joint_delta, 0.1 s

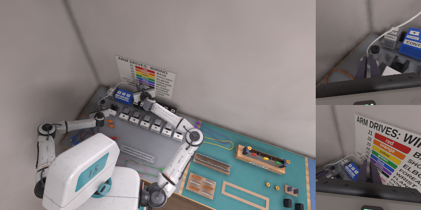R joints 106 36 -103 94 -126 40 59, 697 -88 327, 82 34 -46, 38 -93 -1, 11. L joints 84 29 -116 88 -155 69 111, 665 236 57, 76 31 -58, 38 -93 0, 11. Torso joints 388. Base. Camera -6 -224 1274, 51 0 -86, 5 -100 3

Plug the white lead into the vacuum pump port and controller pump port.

R499495499491505497495489 L486494498478500482499489 B500500500
